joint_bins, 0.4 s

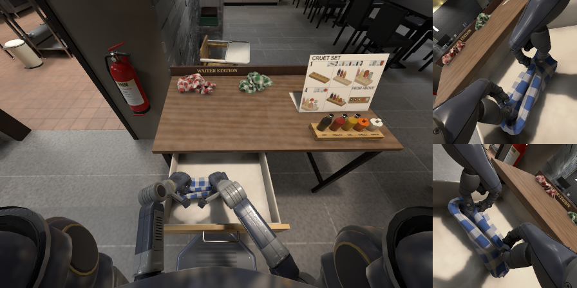R joints 5 -10 -38 97 -13 -52 11, 361 6 737, 0 0 -100, 91 41 0, 0, tips 16 43 123, 22 55 124, 7 52 125, -11 43 56, -22 42 51. L joints 35 -22 -24 106 16 -57 -44, 361 145 738, 0 0 -100, -91 41 0, 0, tips 18 -42 124, 23 -57 125, 7 -53 125, -10 -43 56, -22 -42 51. Torso joints 601. Base. Head 0 54. Camera 104 0 1453, 58 0 -81, 0 -100 0

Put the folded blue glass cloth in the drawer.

127 110 132 122 117 149 129 0 128 128 128 128 128 128 128 128 128 128 128 128 128 128 128 103 115 152 120 139 150 119 0 128 128 128 128 128 128 128 128 128 128 128 128 128 128 128 128 128 128 128 128 128
